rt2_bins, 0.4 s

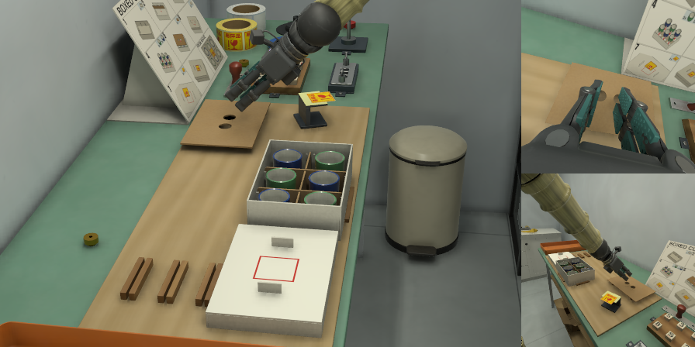R 846 -146 899, 70 15 -70, 21 -98 0, 30. Base. Camera 75 1362 1614, 39 -79 -47, -91 -42 -3

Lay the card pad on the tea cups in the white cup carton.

0 138 122 127 127 127 136 186 128 128 128
